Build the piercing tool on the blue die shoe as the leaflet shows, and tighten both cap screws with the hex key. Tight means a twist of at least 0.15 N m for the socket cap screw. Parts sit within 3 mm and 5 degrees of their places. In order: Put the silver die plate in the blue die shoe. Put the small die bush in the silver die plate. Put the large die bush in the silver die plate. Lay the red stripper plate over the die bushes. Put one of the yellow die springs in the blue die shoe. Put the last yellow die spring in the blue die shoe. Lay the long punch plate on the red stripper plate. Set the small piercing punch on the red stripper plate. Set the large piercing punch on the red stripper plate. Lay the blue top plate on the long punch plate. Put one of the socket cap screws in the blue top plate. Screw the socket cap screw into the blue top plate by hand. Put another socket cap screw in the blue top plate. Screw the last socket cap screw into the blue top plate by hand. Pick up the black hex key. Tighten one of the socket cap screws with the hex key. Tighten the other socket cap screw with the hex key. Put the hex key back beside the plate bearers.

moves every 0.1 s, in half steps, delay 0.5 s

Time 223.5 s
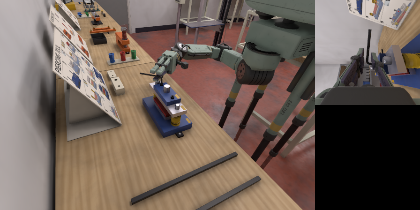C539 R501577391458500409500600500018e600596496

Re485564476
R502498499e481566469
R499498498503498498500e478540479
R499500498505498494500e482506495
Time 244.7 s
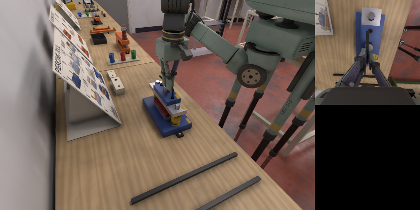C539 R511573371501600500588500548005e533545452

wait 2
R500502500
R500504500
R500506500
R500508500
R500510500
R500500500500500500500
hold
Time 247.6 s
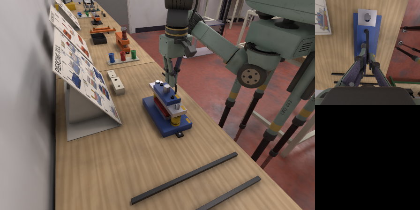C539 R514571372501600501587499548005e534544453

R492502496
R493500497
R496502498
R498504501
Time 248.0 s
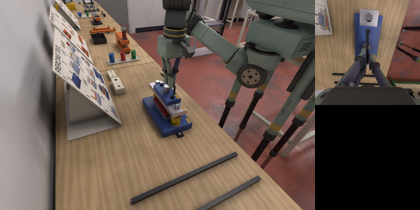C539 R512571372501600500588499548005e534545452

R500508500
R500510500
R500510500
R500508500
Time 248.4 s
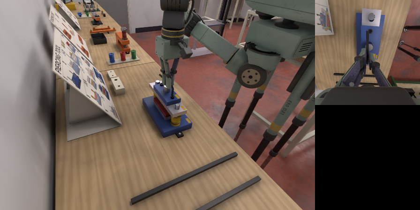C539 R511572371501600500588499548005e533545451

R500510500
R500500500
hold
hold
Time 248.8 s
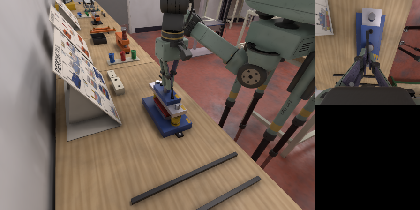C539 R511573371501600500588500548005e533546452

hold
hold
hold
hold
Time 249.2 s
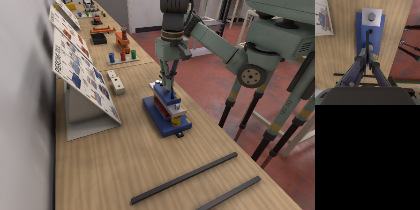C539 R511573371501600500588500548005e533546452

R500502500
R500504500
R500506500
R500508500
R500510500
R500500500500500500500
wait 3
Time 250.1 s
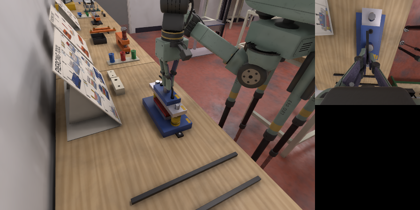C539 R511573371501600499588500548005e533546452

hold
hold
R499500498502500499500
R499498498
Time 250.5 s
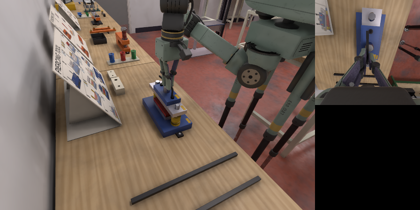C539 R511573371501600499588500548005e533546452

R500494500
R506492505
R513492508
R515492507503498500500
R512494504
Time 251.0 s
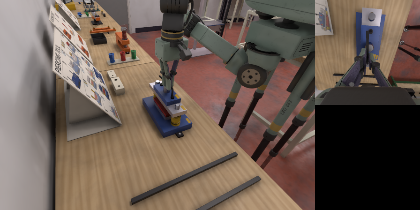C539 R511573371501600500588499548005e533545451

R507498503502500499500
hold
R500500500
hold
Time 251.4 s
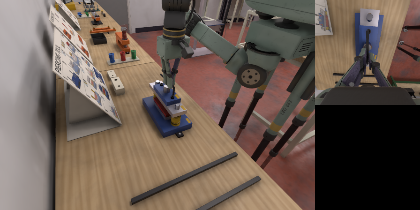C539 R513571372501600500588499548005e534545452

hold
R497500500
R496500498
R492500496498498501500
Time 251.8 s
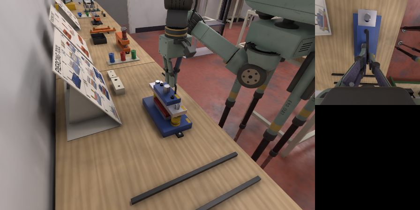C539 R514571372501600501588498548005e534544452

R491502494
R491502494
R491502494
hold
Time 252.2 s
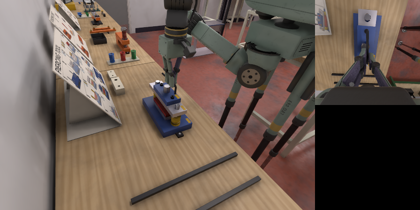C539 R513571372501600501588498548005e534544452

R496500498498498501500
R499504498
R500506500500500500500
R500510500
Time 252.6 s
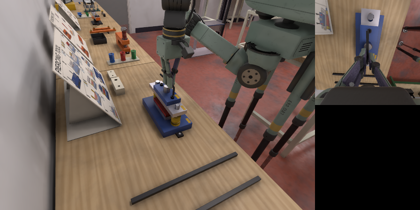C539 R511571371501600500587499549005e533545451

R500510500
R500510500
R500508500
R500500500
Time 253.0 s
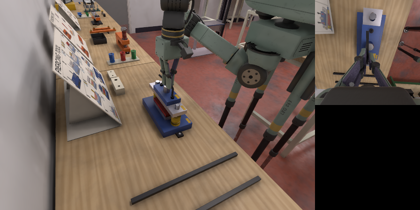C539 R511572370501600500587500549005e533545451

hold
hold
hold
hold
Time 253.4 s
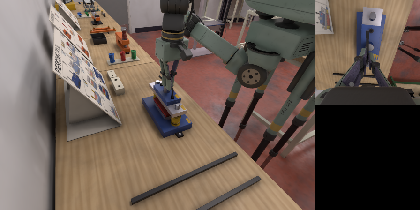C539 R511573371501600499587500549005e533546452

hold
hold
hold
R500502500
R500504500
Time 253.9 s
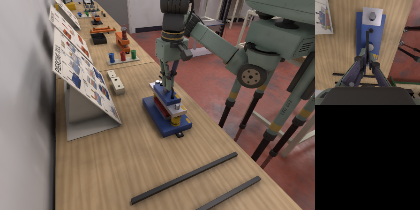C539 R511573370501600500587499549005e533546451

R500508500
hold
R500500500500500500500
hold
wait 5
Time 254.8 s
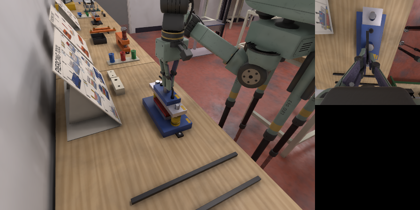C539 R511573370501600499587500549005e533546452

R498500501
R500498503
R502496503
R502496503
R502498503
hold
R500504500
R500510500
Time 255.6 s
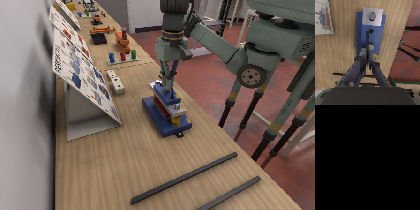C539 R511573371501600499587500549005e533546452

R500510500
R500508500
R500506500
hold
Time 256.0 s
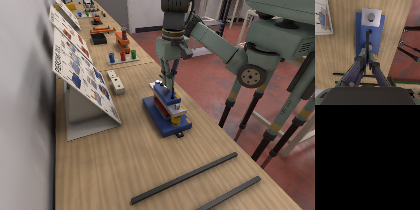C539 R511573371501600499587500549005e533546452

hold
R504502502500522500500
R508502504500544500500
R511502505500554500500
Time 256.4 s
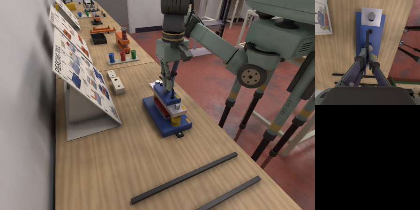C539 R511574371501600499587500549005e533547453

R512502504500558500500
R516502501500570500500
R519502499500582500500
R520502498500588500500e518476505
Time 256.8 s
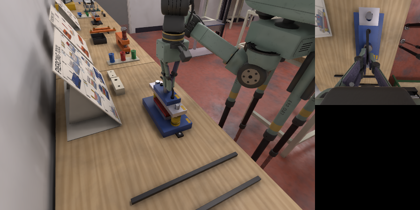C539 R512574372501600499593500536005e535545454

R520502493500590500500e503496500
R517502490499590498500e499498496
R516502488499590498500e494500492
R514502485500590500500e492498489
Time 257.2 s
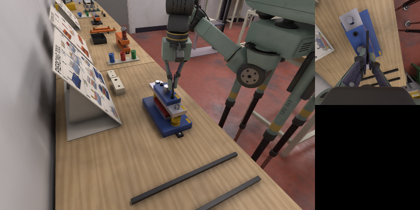C539 R515574372500600498599500488005e540538456

R512502482500586500500e490498485
R508502484499574498500e484508484
R504502485499564498500e488504486
R502502489499550498500e499494491
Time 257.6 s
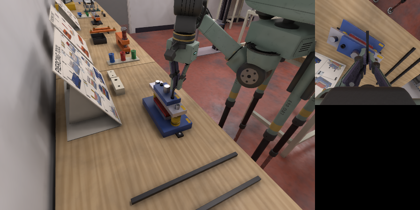C539 R519574370499600498572500431005e541537456

R500502490499544498500e497496492
R500502490499540498500e490506493
R499502491499538498500e491504491
R499502491500538500500e491506491
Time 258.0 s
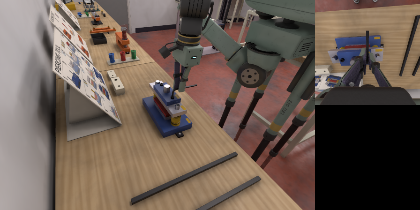C539 R521574367498600500526500403005e539537453

R499502491500538500500e488510489
R498502490500540500500e491502491
R496502491499540498500e501490494
R496502491499538498500e498496494
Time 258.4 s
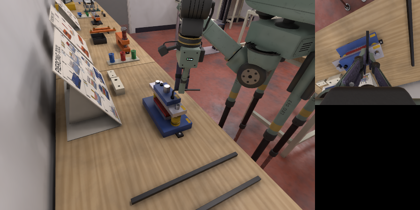C539 R521574365498600500496500400005e538536451

R496502491498538501500e490508493
R494502492498538501500e493504493
R494502492499538498500e501494494
R493502493499538498500e497498492
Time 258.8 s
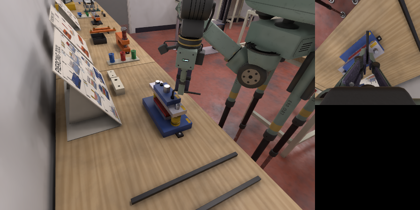C539 R521574363498600501468500405005e537536449

R493502493500538500500e491508491
R493502493498540501500e494504495
R493502493498538501500e502494496
R494502495498530501500e503494498
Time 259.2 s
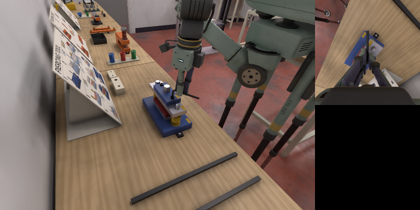C539 R520574362499600501443500418005e536536447

R495502496500520500500e498502497
R500500500500498500500e500500500
hold
hold
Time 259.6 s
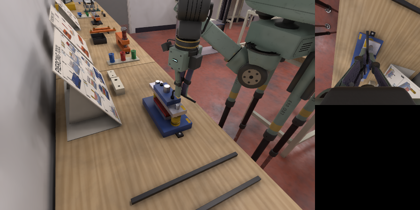C539 R519574360499600502424500435005e535535446

hold
hold
R500500500500498500500
R500500500500496500500
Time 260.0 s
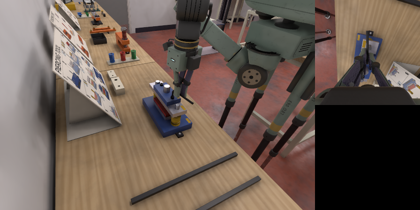C539 R519574360499600502421500439005e535535445

R501500502500492500500
R500496500
R500492500
R500490500
R500490500
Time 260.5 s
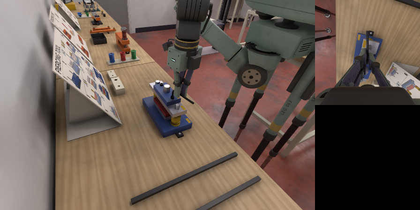C539 R519574360499600502422500437005e535535445

hold
R500496500
hold
hold
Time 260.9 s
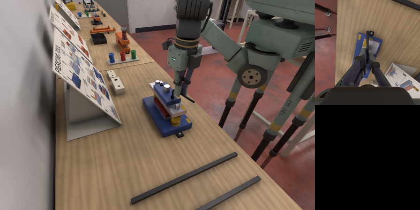C539 R519573360499600502424500435005e535535445

R500494500
R500488500500496500500
R500482497500484500500
R501482492503468500500
R502488486506450501500
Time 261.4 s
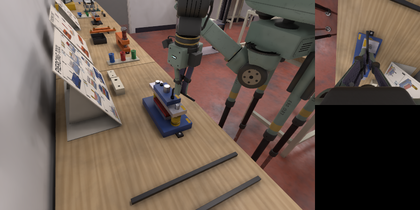C539 R519572360499600502424500435005e535535445

R503498483506434501500
R503506483506422501500
R503512483506416501500e466538470
R505514482508416501500
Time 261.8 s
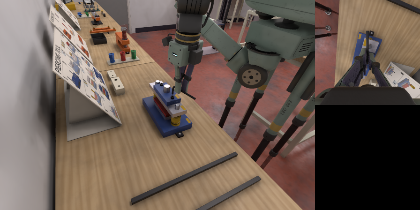C539 R519570360499600501429500430005e534535444

R503516480510416500500e484510474
R503514480509416499500e491500477
R505514482510414498500e495496479
R505516482510416498500e493500480
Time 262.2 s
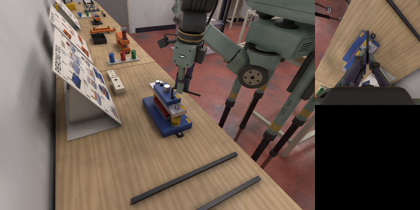C539 R519569357497600504470503405005e529540438

R505516479510416498500e488508476
R503514480511416495500e492502479
R502516482511414495500e495500479
R505514482513416494500e491506477
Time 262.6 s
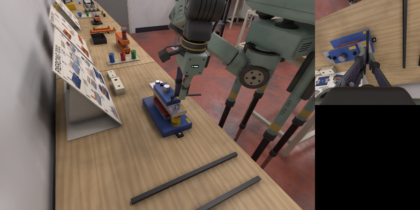C539 R520572353494600508529509405005e526542433

R506516481514416495500e495498476
R503516480514418495500e495498476
R503516480514416492500e493504476
R505518482514416492500e497498478
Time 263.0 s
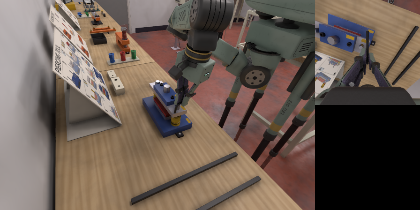C539 R521576349491599511578514439005e524542428

R505518482516418491500e497500478
R505518482516418491500e490512473
R502522482516418488500e495502476
R503524480517416490500e497500478
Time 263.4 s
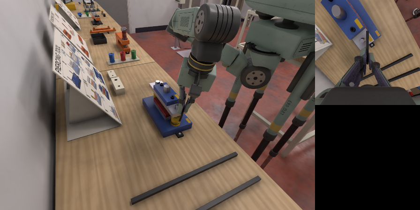C539 R522579345488598514599513494005e523543423

R505524482517418490500e492512474
R505528482516418488500e495506476
R503530480518418487500e498500477
R503530480521418488500e495510472
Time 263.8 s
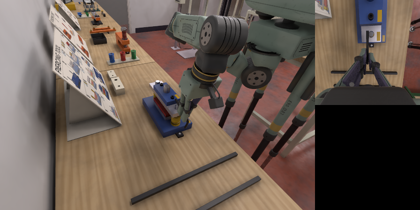C539 R523583341485597517585504552005e522543418

R505530482521420488500e496506473
R503534480521420485500e500498476
R503532480521420485500e497506475
R505530482520424486500
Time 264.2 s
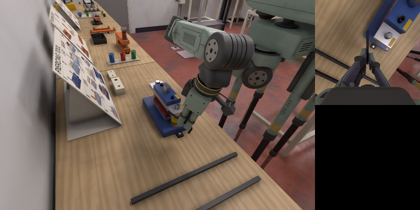C539 R523589337483597520542489590005e521544413

R504530485518430487500
R504534488515442487500e497508482
R505534489509458489500e503492490
R506530491499478491500e499500506
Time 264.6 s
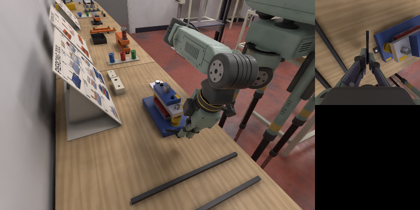C539 R524595333480595523484473595005e520545407

R506524491489492488500e493518517
R507522490482498481500
R511524485475500476500
R512528486471502476500
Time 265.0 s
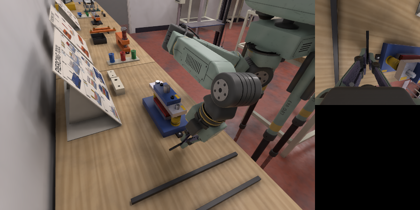C539 R525602330478594525441467574005e519547403

R509526491476502480500
R507518495482500485500
R505510497490500490500
hold
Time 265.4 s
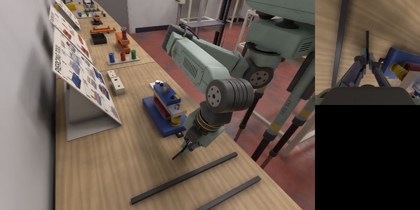C539 R526606328486598516433479571005e517553408

R500504500496502498500
hold
hold
R500500500500500500500
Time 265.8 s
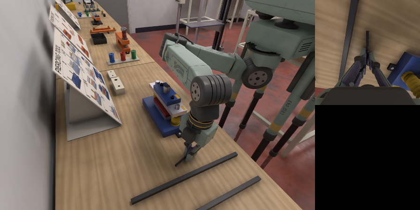C539 R528610326499600502432498573005e516560414

hold
hold
hold
R500500500500500500514
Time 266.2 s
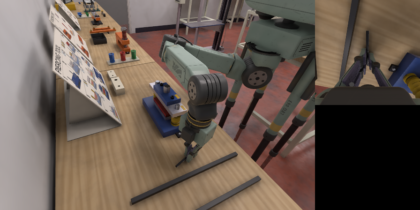C539 R528610326500600500432500574005e516561415

hold
hold
hold
hold
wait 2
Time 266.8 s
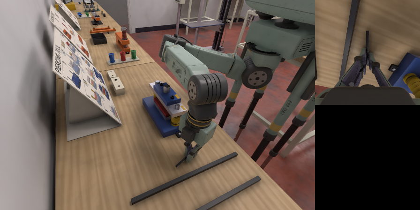C539 R528611326500600500432500574010e516561415

R500496500
R500490500
R501472502
R505454504497500502500
R510434510493500507500
R514420517490500510540
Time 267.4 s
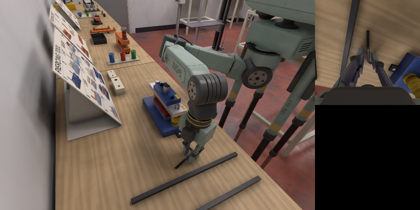C539 R528610326500600500432500574020e516561415

R518410522486500512500
R522406524485500513500
R522406524483500514500
R522406524484500516500
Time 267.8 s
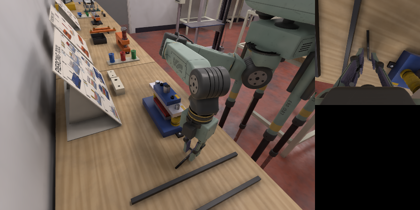C539 R529603327499600498432501574020e517556417

R522408524484500516500
R522412524485500513500
R519430521486500512500
R516452516490500510500
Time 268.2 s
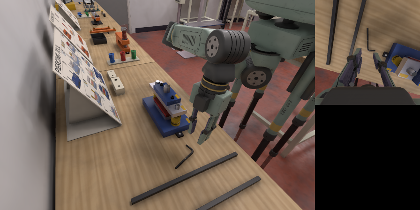C539 R533585331489599488432502573040e521548425

R510488510495500506500
R505520507497500502500
R502538503
R500540500
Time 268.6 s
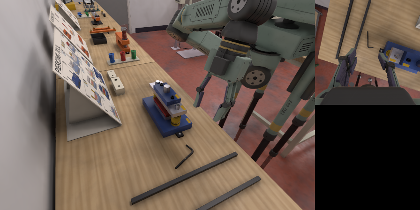C539 R537566336479595476432503573060e525541431

R500532500500500500500
R500524500
R500512500
hold
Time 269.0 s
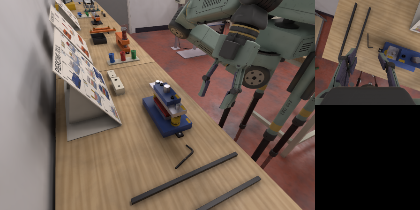C539 R539565338475593472432503573060e526543434

hold
hold
hold
hold
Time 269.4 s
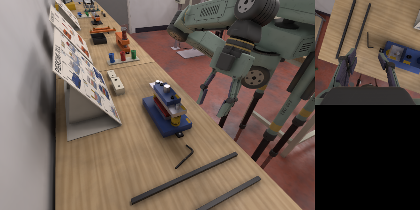C539 R539571338474593472432503573060e525545435

hold
hold
hold
hold
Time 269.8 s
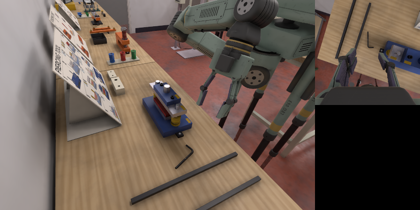C539 R539571338475593472432503573060e525545435

hold
hold
hold
hold
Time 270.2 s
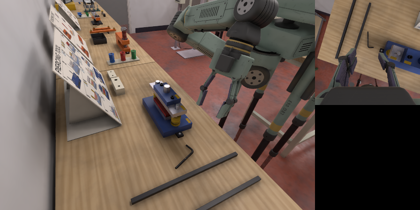C539 R539571338475593472432503573060e525545435

done
